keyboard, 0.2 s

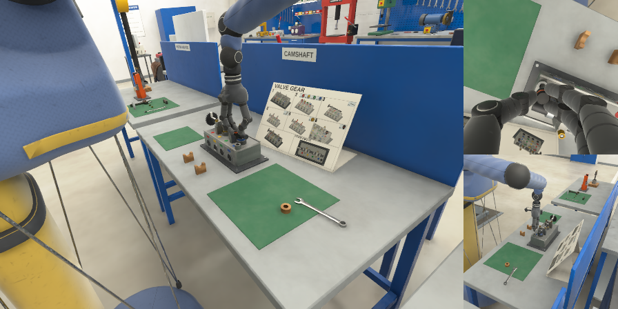R -15 370 892, -1 100 -2, -77 0 64, 10, tips 0 -17 176, 15 16 178, -15 17 178. Camera 539, -5 47 88, 100 10 0

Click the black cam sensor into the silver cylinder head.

> f6 s1 x10
